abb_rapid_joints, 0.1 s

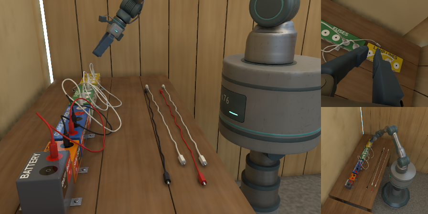R joints 56 46 92 67 35 71, 526 -505 965, 64 -2 -77, -2 -100 0, 17. Torso joints 229. Base. Camera 670 762 1160, -31 -89 -34, -95 33 0
MoveAbsJ [56.1,46.3,91.9,66.5,34.9,70.6], vmax, fine, tool0;
g_MoveTo 17.0;
Set_torso [228.9];
Set_base [0.0,0.0,0.0];

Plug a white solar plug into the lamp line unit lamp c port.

MoveAbsJ [56.0,46.3,92.2,67.0,34.7,69.8], vmax, fine, tool0;
